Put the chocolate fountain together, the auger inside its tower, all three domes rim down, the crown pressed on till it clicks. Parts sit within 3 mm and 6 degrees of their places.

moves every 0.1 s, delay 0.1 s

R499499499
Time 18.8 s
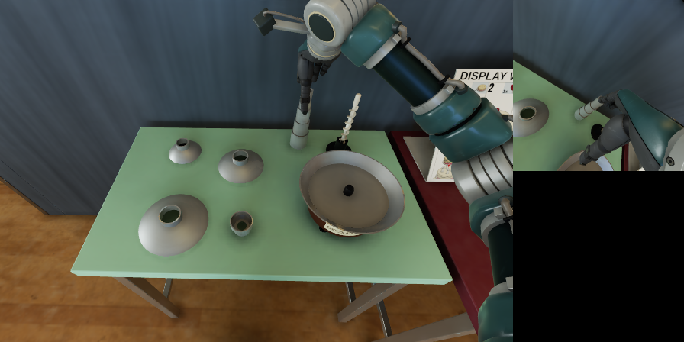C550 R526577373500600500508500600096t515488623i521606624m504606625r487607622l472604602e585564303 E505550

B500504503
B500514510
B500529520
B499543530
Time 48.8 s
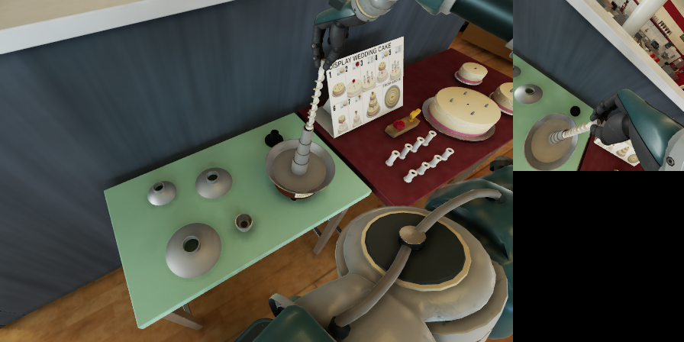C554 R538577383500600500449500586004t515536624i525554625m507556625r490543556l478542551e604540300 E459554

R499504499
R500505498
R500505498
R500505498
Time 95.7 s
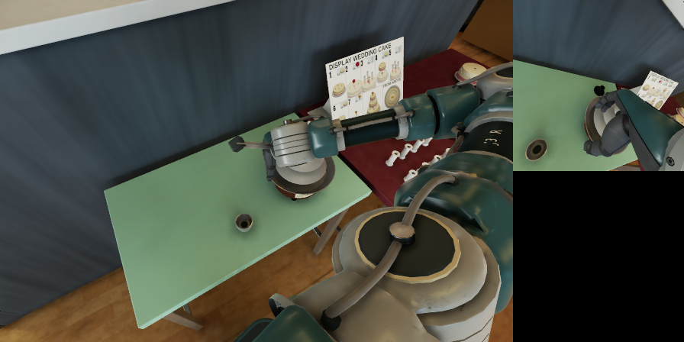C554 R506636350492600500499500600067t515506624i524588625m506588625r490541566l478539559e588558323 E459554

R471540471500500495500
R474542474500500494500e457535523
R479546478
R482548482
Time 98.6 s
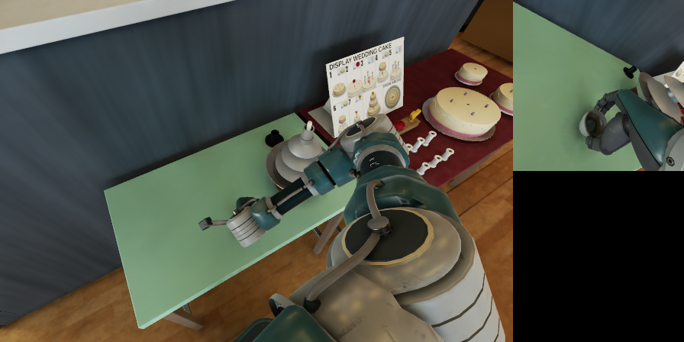C554 R491680336499600499499501600048t515515624i525578625m506578625r490540561l479540554e559589332 E459554

R504457504t502524495i498488498r500500497l500500498e515474506
R509450508
R513448512
R518450516r500501498l500501499
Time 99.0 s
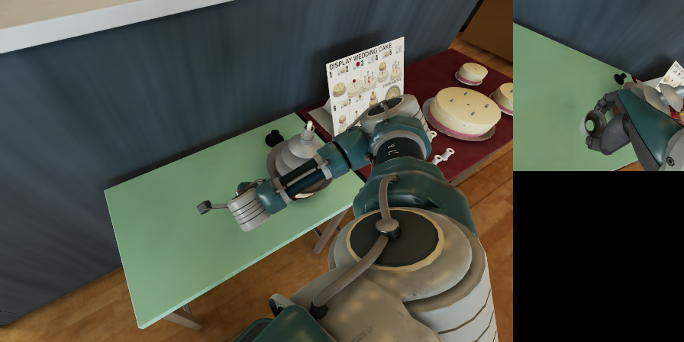C554 R494660339499600500499500600048t515515624i524578625m506578625r490540558l479540552e568577333 E459554

R521453519
R525456523
R527458525r499501499l500501499
R528459526
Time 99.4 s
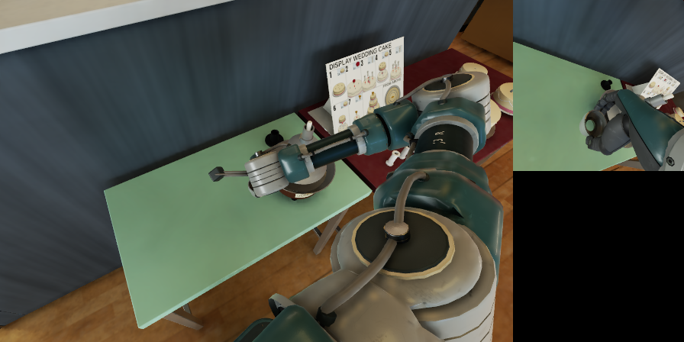C554 R505641349500600500499500600048t515515624i524578625m506578625r490541556l479541551e583562327 E459554

R528460526
R528460527r500502500l500501500
R528460527
R528460526
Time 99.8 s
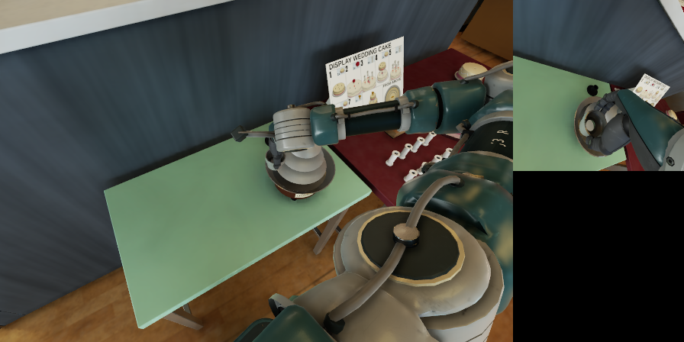C554 R516624361499600500499500600048t515515624i524578625m506578625r490543556l478542551e595551316 E459554

R529460526
R529460526501500499500e517492477
R529461527
R530466528
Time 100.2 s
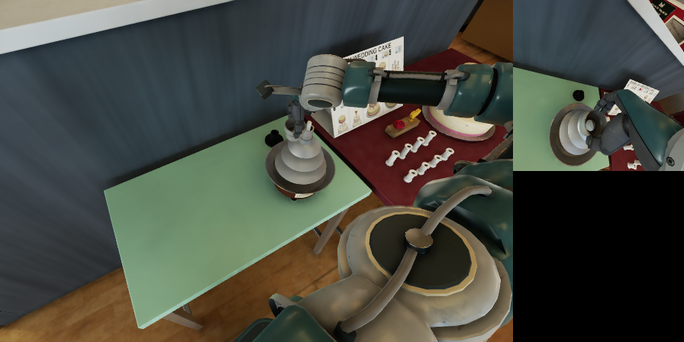C554 R529608373500600500499500600048t515515624i524578625m506578625r490543556l478542551e601548307 E459554

R529475527
R520500518500500500500
R510524508
R502530502
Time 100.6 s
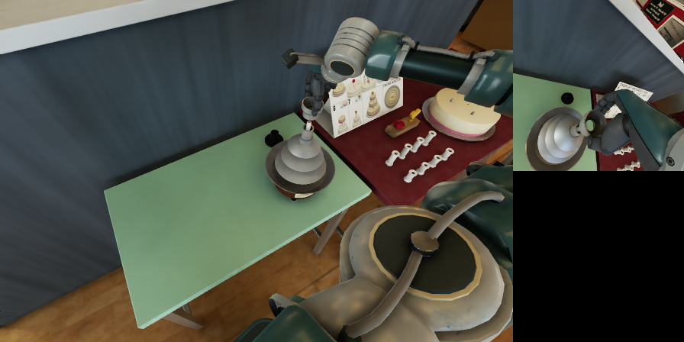C554 R538607382500600500499500600048t515515624i524578625m506578625r490543556l478542551e603546304 E459554

R499521499
R499510498
hold
hold
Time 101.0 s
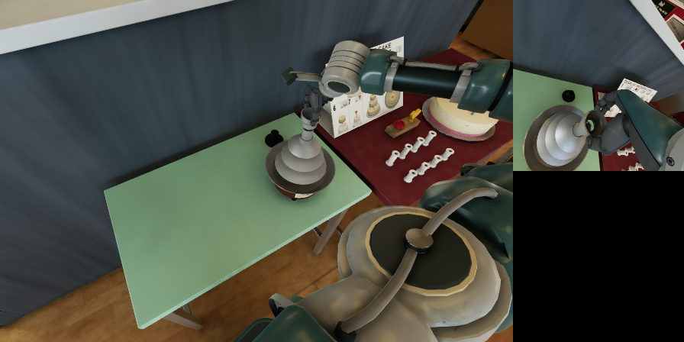C554 R538613382500600500499500600048t515515624i524578625m506578625r490543556l478542551e602546305 E459554

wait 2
R500500499t503536490i498482497m499482495r500499500
R501502499t505546483i497476494m499477492
R501504499t505547483i497475494m499476492
R500504499t505548482i497474494m500475492
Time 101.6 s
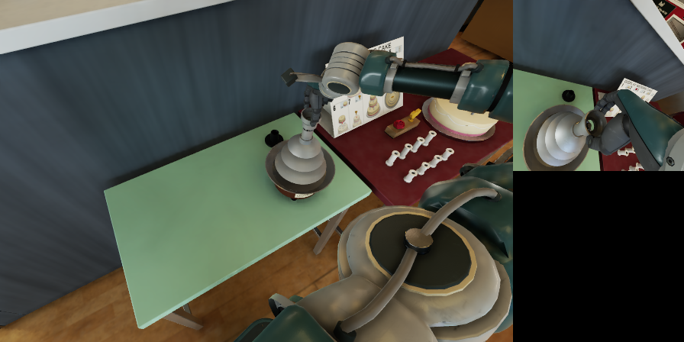C554 R538614382500600500499500600047t515516624i524578625m505578625r490543556l478542551e602546305 E459554

R499504499r500501499
R499505499
R500505499
R500504498
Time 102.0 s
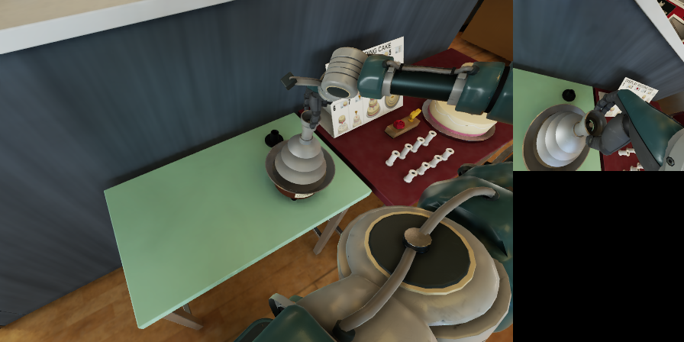C554 R538616382500600500499500600047t515515624i524577625m506578625r490543556l478542551e602547306 E459554

R500504498
R499505498
R499505499
R500504499
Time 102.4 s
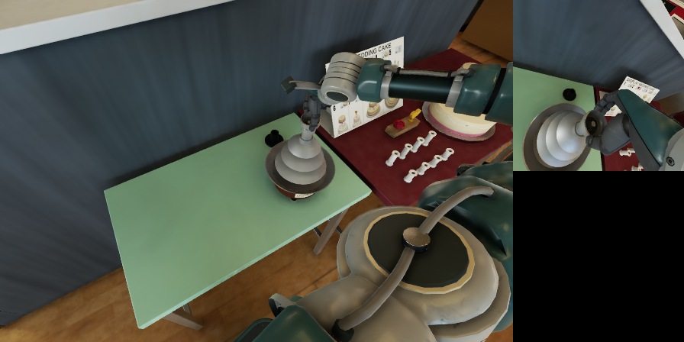C554 R538618382500600500499500600047t515515624i524577625m506578625r490543556l478542551e601547307 E459554

R500504498
R500505498
R500507498
R500509498
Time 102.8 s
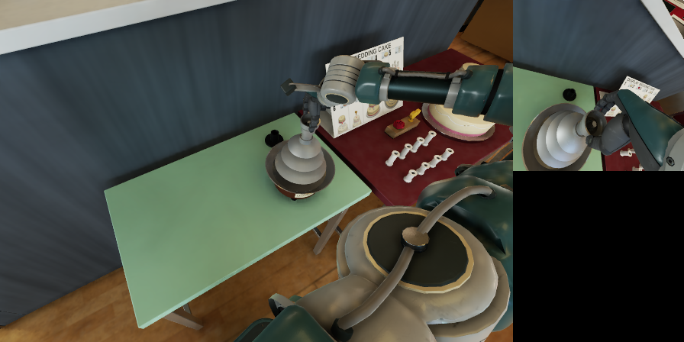C554 R538619383500600501499499600047t515515624i524577625m506578625r490543556l478542551e601547307 E459554

R500511498
R500513498
R500514498
R500515498
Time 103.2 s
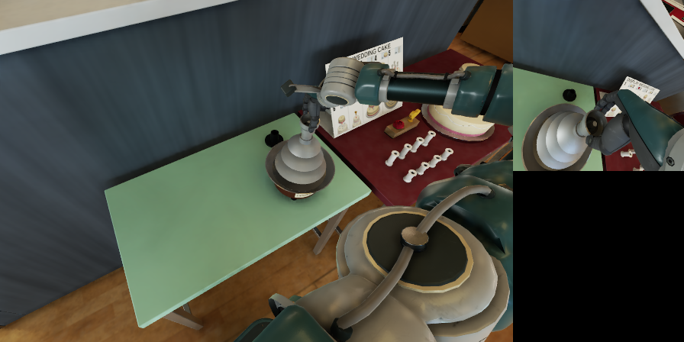C554 R538620383499600502499498600047t515515624i524577625m506577625r490543556l478542551e601547308 E459554

R500515498
hold
hold
hold
R500510498
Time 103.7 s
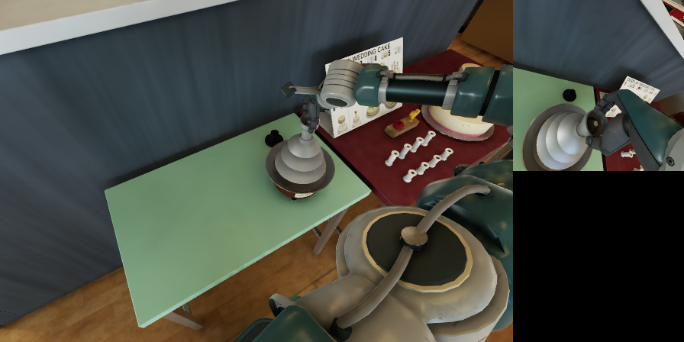C554 R538620384499600502499498600047t516515624i524577625m505577625r490543556l478542551e601547309 E459554

R500506498t503538489i498481496m500482495
R500503498t501513498i499493499m500493499
R500501498t500499500i500501500m500501500
R500499498t500499500
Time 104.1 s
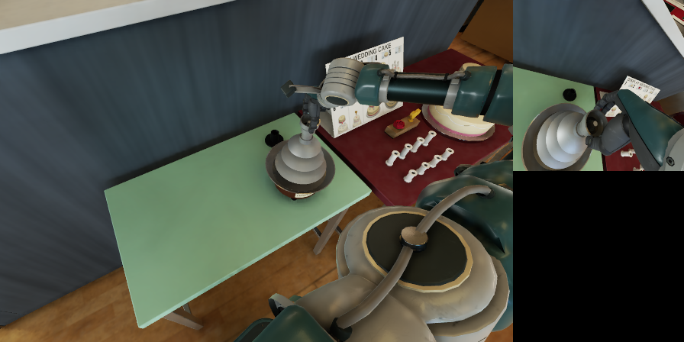C554 R538620383500600501499499600049t516514624i525577625m505577625r490543556l478542551e601547307 E459554

R499497498t500499500i500502500m500502500
R499489498t500499500i499502500m500502500
R500480497t499495499i499505500m500505500r500499501l500499501
R507471497t499490499i499510500m501510500r500499502e508497487
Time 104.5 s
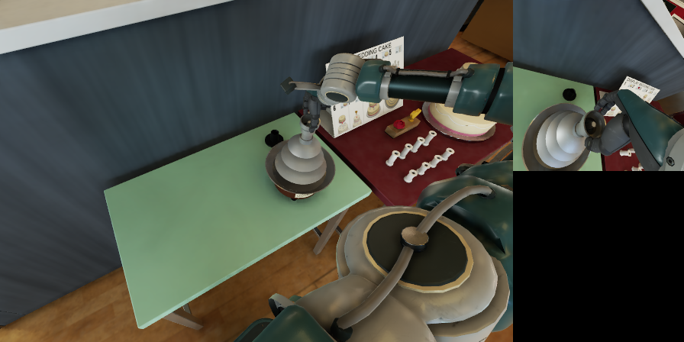C554 R538616382500600500499500600056t516510624i524581625m505581625r490543556l478542551e602546306 E459554

R517467496t499491500i500511500m501511500r500498506l500499504e511498481
R532474495t500495500i500506500m501507500r500499504l501497505e514494473
R544485493t500499500i500501500m500502500r500499507l501498505
R551492493t500501500r500499505l501499504
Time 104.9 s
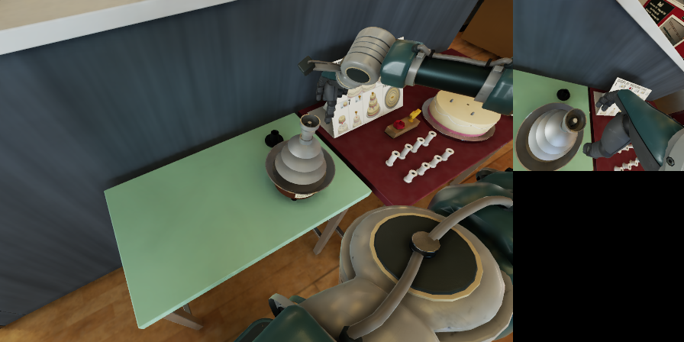C554 R551606381500600500499500600074t515502624i524591625m506591625r490541562l478539556e607544295 E459554

R551493493m500499500r500499503
R545494493r500500502l500500502
R538495494
R528496496
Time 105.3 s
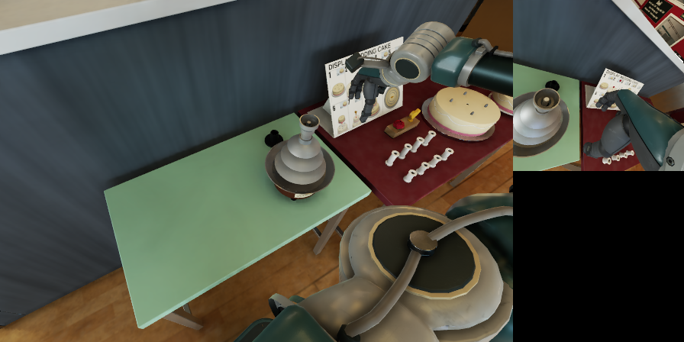C554 R570603379500600500499500600073t515503624i524590625m506590625r490540566l478539559e611539282 E459554

R518497498
R508498499
hold
hold
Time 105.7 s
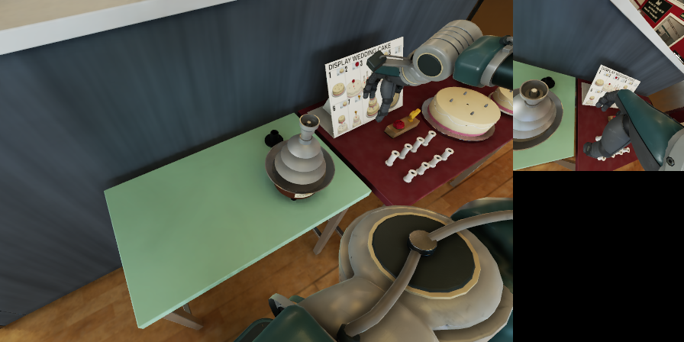C554 R575602378500600500499500600073t515503624i524590625m506590625r490541566l478539559e611538279 E459554

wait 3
R498500499
hold
R498500500
hold
hold
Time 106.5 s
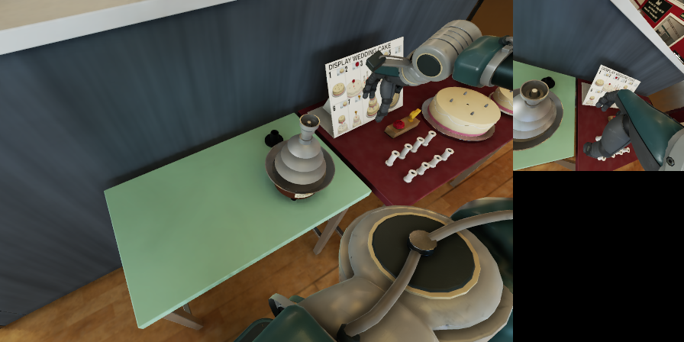C554 R575603378500600500499500600073t515503624i524590625m506590625r490541566l478539559e611538280 E459554

hold
hold
hold
hold
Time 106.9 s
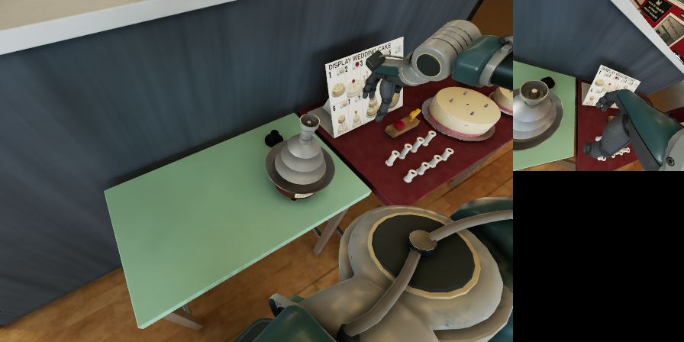C554 R575602378500600500499500600073t515503624i524590625m506590625r490541566l478539559e611538280 E459554

hold
hold
hold
hold
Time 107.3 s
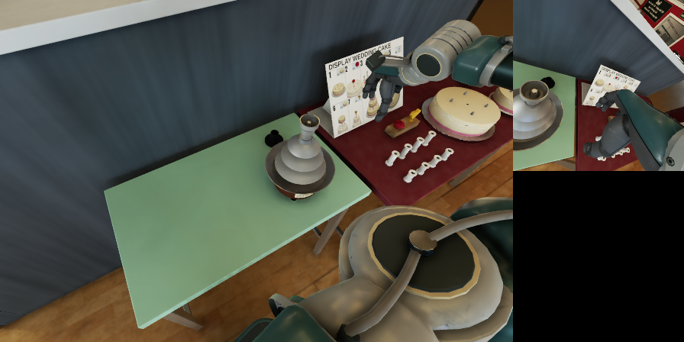C554 R575603378500600500499500600073t515503624i524590625m506590625r490541566l478539559e611538280 E459554

done
